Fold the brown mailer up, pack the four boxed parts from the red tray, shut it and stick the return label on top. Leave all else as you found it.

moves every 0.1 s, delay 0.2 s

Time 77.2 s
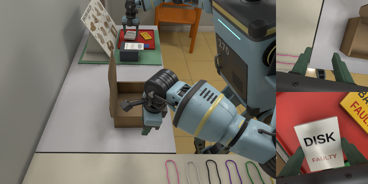C542 R488668591499600500598501479075e564598581 L505641364482597517499483599044e578597311

R504482442500484499500
R504494435500483500500
R506498432500482500500e493500497
R506497432499481500500e487500494
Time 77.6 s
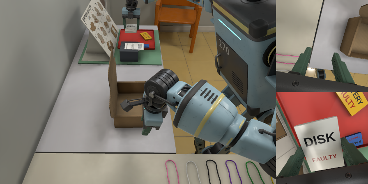C542 R490655570500600500600500499075e566596582 L505641364482597517499483599044e578597311

R505496432499482499500e482502491
R505497433499482499500
R506498433500482500500
R506497434500482500500
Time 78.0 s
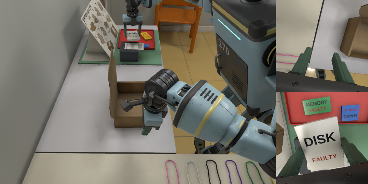C542 R493654541500600500597500526075e558596578 L505641364482597517499483599044e578597311

R506497433499481500500
R505497433499481500500e466505472
R505498433500480500500e464504467
R506499433500479499500e464504462 Le500496499
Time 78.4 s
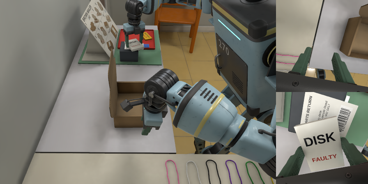C542 R495653512500600500586500552075e545599568 L505641364482597517499483599044e578597311

R506499434500479499500
R506499434500479500500
R505499433499478500500
R503500433499478500500
